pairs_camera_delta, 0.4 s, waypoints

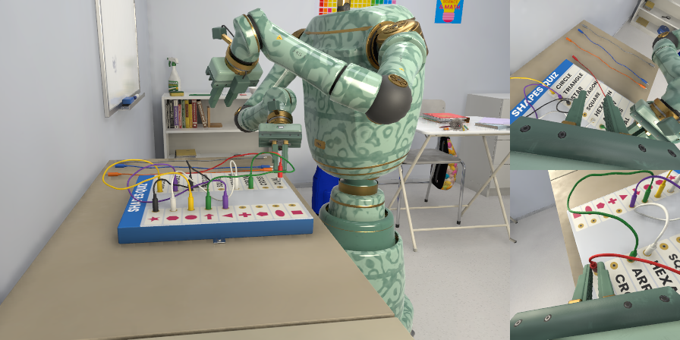R 63 -6 1077, -2 87 -49, -100 -2 2, 10. L -80 -162 1005, -37 53 76, 85 -13 51, 30. Base. Camera 359, 1 -97 -26

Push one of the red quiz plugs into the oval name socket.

R: position x=+1 y=+14 z=+2 grip=-10 | L: position x=+0 y=+0 z=+0 | base forward=+0 left=+0 turn_left=+0.0
